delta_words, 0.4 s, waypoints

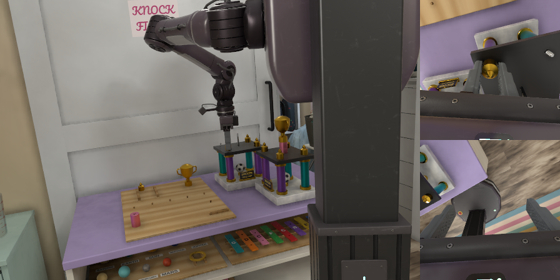R 495 123 1095, 0 100 0, 99 0 -12, 110. L 43 288 1231, 0 100 0, 3 0 100, 23. Base. Camera 459, -2 21 98, 100 9 0

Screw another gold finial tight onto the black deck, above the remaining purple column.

R down 1 tipaway 0 L down 1 cw 48 close 10 B500500500
